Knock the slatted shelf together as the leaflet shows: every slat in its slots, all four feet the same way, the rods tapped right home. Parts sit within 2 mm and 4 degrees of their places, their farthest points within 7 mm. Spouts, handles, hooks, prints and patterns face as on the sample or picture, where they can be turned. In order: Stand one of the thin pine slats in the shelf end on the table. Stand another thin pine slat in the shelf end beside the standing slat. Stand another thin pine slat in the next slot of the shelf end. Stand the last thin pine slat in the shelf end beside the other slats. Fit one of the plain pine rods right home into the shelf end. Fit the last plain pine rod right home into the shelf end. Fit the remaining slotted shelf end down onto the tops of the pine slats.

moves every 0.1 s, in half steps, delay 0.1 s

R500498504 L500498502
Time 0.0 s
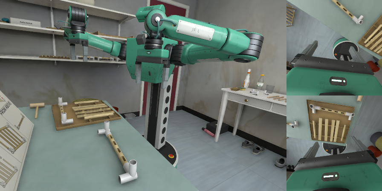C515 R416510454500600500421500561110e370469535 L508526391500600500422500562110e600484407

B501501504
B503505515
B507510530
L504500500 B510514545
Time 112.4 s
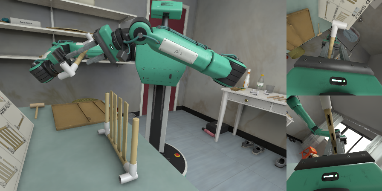C515 R443500404589458486456421459015e370497499 L447504386411543514456422456036e583508400

hold
hold
L502496502
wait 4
L502500502500502502500
L500502502
L496508502
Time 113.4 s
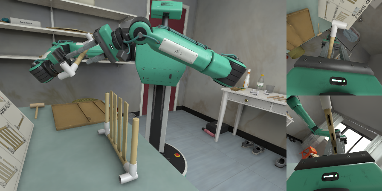C515 R443500404589458486456421459015e370497499 L447504386411542515456422457036e583508400

L492512503498500502500
L488518501498502504500
L484518502
L480516502498500502500
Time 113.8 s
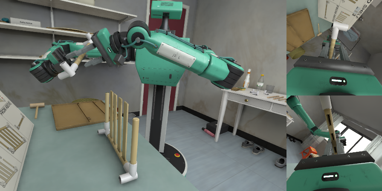C515 R443500404589458486456421459015e370497499 L445507386410541515456421458036e581511401

L478512504
L479510506
L484508506
L490504505e486498501
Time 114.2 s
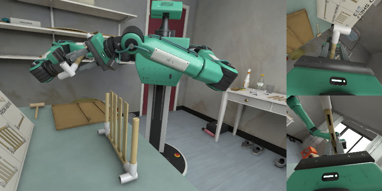C515 R443500404589458486456421459015e370497499 L440511386410540515457420458036e577513402

L496500502e492496501
L500498502
hold
L502498502500500500471
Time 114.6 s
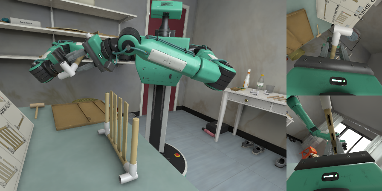C515 R443500404589458486456421459015e370497499 L438512386410540515457420458036e576512402

hold
hold
hold
R502498502500500500521
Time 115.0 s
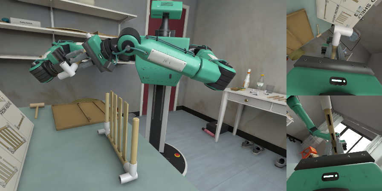C515 R443500403589458486456421459015e370497499 L438512386410541515457420458015e576512402

hold
hold
hold
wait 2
R496500504
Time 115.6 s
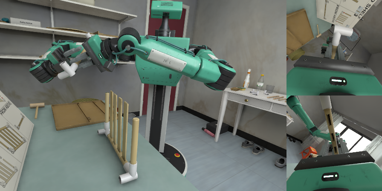C515 R443500403589457486455421459036e370497499 L438512386410541515457420458015e576512402

R482506506
R465516508 L506498499500500498500
R449524511500500502500 L515500492499500492500
R443526514500500504464e497498512 L528502483498498484500
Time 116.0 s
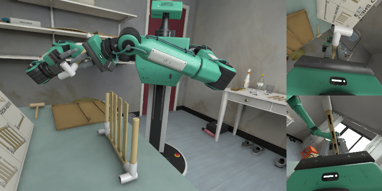C515 R437503404589458485455421458036e370498500 L439512386410542515456421458015e576512402

R457520512503502512500e497492512 L544504474497496474500
R479512508508502519500 L555508466497496468500
R503504506511504527500 L561508462496496464500
R520498502513504533500 L562508460496496462500
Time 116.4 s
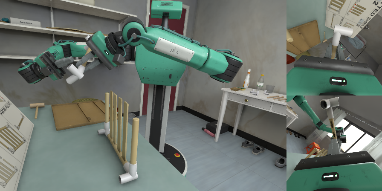C515 R429507406593468483463418456000e369496504 L448514379420559512442430459015e579504400

R526492501514504535500 L564506459496494462500
R528492503514504537500e499488508 L564508459496494462500e498444500
R528494503514504537500e499480512 L564508459496494462500e490448501
R528492503514506537500e499476510 L564506459496494462500e486452503
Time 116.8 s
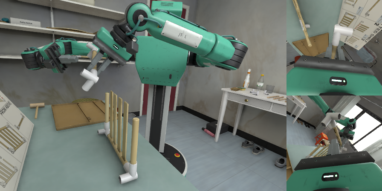C515 R434506406597495478484416448000e368493510 L462516370440579507426448458015e581492399

R526492503514506537500 L564506459496496462500
R524494504514504537500 L566506459496496462500
R524492504514504535500 L564504459496494462500
R524492504514504537500 L564504459496494462500
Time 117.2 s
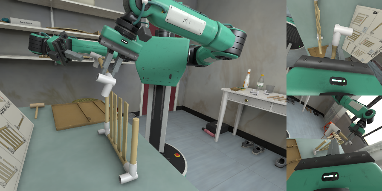C515 R440505407594524475504420440000e368488512 L475518361464593503416469456015e579483400

R525492506514504537500 L565506461496494462500
R525492506516506537500 L563510464496496464500
R524494504516506537500 L553512469497496470500e471484509
R524496500514504537500 L542512476498496476500
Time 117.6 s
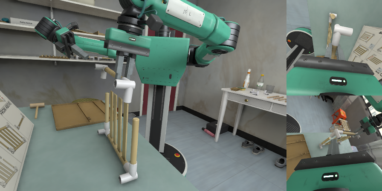C515 R444504407583551476522431431000e369483510 L488520352490600500412491453015e573477402

R528500495514504537500 L527512487499498486500
R529502491514504537500 L514510495499500494500
R531504489514504537500e524442441 L506508499
R531506489514504537500e530438439 L502508502
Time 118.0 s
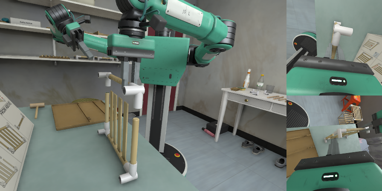C515 R450504405565574480537447424000e371474501 L493523349500600499412499452015e570476402

R531506489514506537500e536438436 L502506504
R529506487514506535500e540440436 L502502504
R529504487514504535500 L502500502
R529502487514504537500
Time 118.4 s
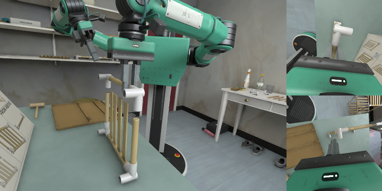C515 R456506402542590487545467417000e378461489 L493524349500600499412499452015e571477402

R529504489516506537500
R529504489514504535500
R527504487512504535500
R527508487511504531500
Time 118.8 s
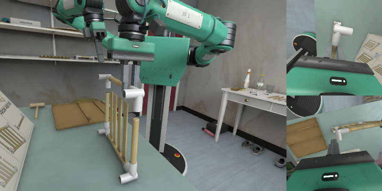C515 R462508399516599496549489413000e391448475 L493524349499600499412499452015e570477402

R523514488508504521500
R517522488505502514500
R511524491e525498471
R507520493500500502500
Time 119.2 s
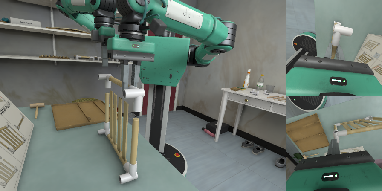C515 R466512396501600502547501412000e401442464 L493524349499600499412499452015e570477402

R506510495
hold
R502500502500500500500
hold
hold
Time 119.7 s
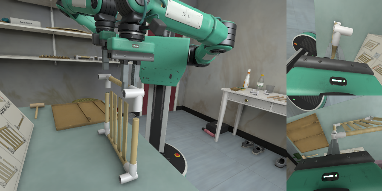C515 R466514395501600502547501412000e403442462 L493524349499600499412499452015e570477402

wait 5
R502500502 L502500504
R504506502 L502504504
R504510502 L502508502
R504514502 L502510502
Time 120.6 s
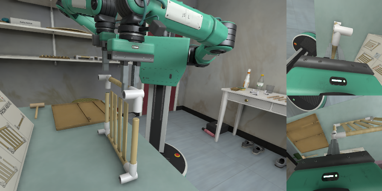C515 R466515395501600502547501412000e403443462 L493525349499600499412499452015e571477402

R502516504500498500500 L500510504
R504516504 L500508504500498502500
R504514504498498500500 L502508502
R506512503 L502508502
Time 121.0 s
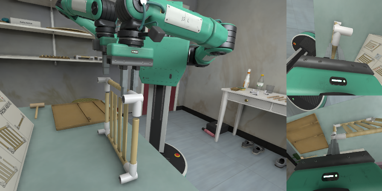C515 R467519395501600502548501412000e403444461 L492528349499600499413499451015e571479402

R506512501 L502508502
R506514501 L502508502
R504516502 L502510502
R504514504 L504510504
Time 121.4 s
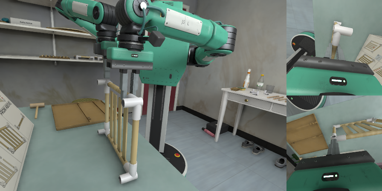C515 R467522395501600501549500413000e403445460 L492530349499600499413499451015e571480402

R504512504 L502510504
R504508502498498502500 L502512502
R502504500
R502498500500500500500
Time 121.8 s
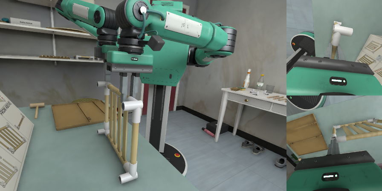C515 R468525396500600501549500413000e403446459 L492532349499600500413499452015e571481401

hold
hold
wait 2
R500500502 L502500502
R500502502 L502502502
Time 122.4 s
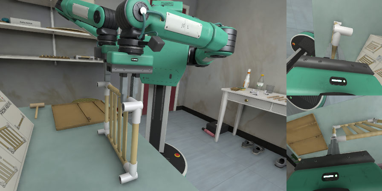C515 R468525395501600501549500413000e403446459 L492532349499600500413499452015e571481401

R500504502 L502504502
R500506502 L502508502
R500508502500500498500 L502512502
R500510502 L502514502
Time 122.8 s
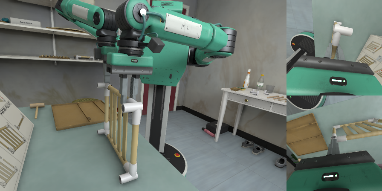C515 R467526396501600501549500413000e403447459 L492533349499600500413499451015e571482401

R502512502 L502514504
R502512502 L502514504
R502512502 L502514502
R502510500
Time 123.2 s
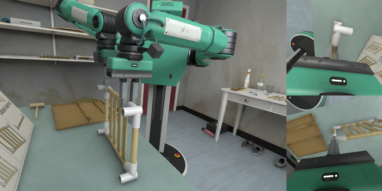C515 R467529396502600501549500413000e402448459 L492535349498600500413498451015e572483401

R502510500 L502512500
L502512500
hold
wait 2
R500510500
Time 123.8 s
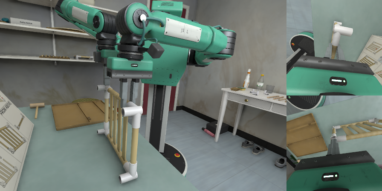C515 R467529396501600500549500413000e402448458 L492535349498600500413498451015e571484401

hold
R500508500 L502512500500500500513
R500502500
R502496500
R504480502 L502492502
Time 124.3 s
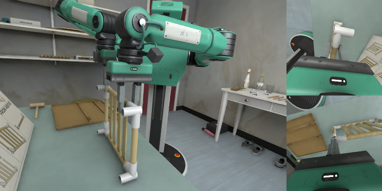C515 R467529395502600501549500413000e402449459 L492538349499600500413499451028e571485401

R507462505500500500540e509482505 L502488504
R511450509500500500540 L502480504e492486503
R517444510500500500540 L504470504500500500540
R523446514500500500540 L509454505500500500540
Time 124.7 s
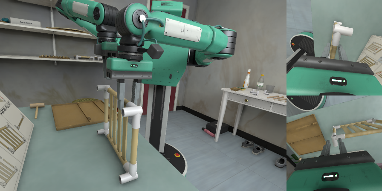C515 R468521396502600501549500413039e403445460 L492535349499600500413499451028e571483401

R526452516500500500524 L513444509500500500533
R523462514 L521436512
R519472510 L528436517
R513486505 L526446518
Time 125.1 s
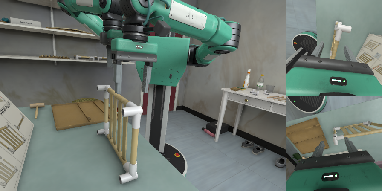C515 R473512399502600501549500413070e405440462 L495523351499600500413499451069e574477401

L521462512
R502498502 L513478507
L507492505
L502498504
